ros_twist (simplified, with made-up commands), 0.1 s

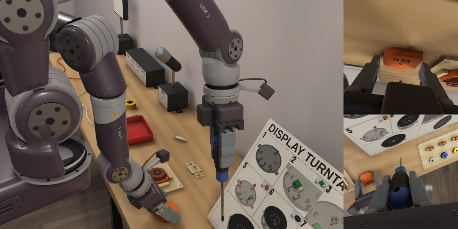R 366 -292 1120, -5 -19 -98, -33 -92 20, 33. L 332 -150 883, 58 -10 -81, 19 98 2, 74. Base. Camera -80 -723 1589, 51 69 -52, 81 -58 1

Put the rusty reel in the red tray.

right_twist: {linear: {x: 0.000, y: 0.000, z: 0.000}, angular: {x: 0.00, y: 0.00, z: 0.00}}
right_gripper: {position: 0.001}
left_twist: {linear: {x: -0.013, y: 0.053, z: 0.124}, angular: {x: 0.00, y: 0.00, z: 0.00}}
left_gripper: {position: 0.062}
cmd_vel: {linear: {x: 0.000, y: 0.000}, angular: {z: 0.00}}
